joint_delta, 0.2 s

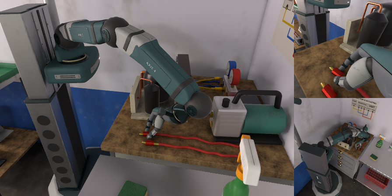R joints 43 72 49 105 -133, 404 -363 240, -51 -13 -85, -20 98 -2, 6, tips 15 31 124, 16 60 125, 6 44 64. Torso joints 680. Base. Camera 402 -918 735, 0 85 -53, 100 -1 -2

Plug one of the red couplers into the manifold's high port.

R499500500500500494t501513496i502487496m500501499
